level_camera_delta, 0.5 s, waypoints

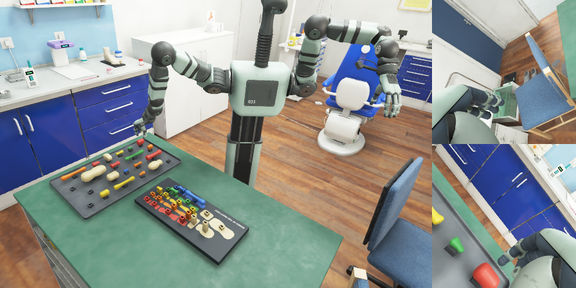R -347 711 1158, -2 100 -3, -83 0 56, 23, tips 13 15 105, 13 64 105, 5 36 62, -8 34 56. L 595 367 852, 0 100 0, -5 0 100, 81, tips 13 10 103, 18 -89 104, 3 -89 105, -11 -90 102. Base. Camera 796, 3 54 84, 100 -5 0

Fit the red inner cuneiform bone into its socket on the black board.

R489515524502511498501t500500500i500500500m500500500r500500500 L500500500500500500500
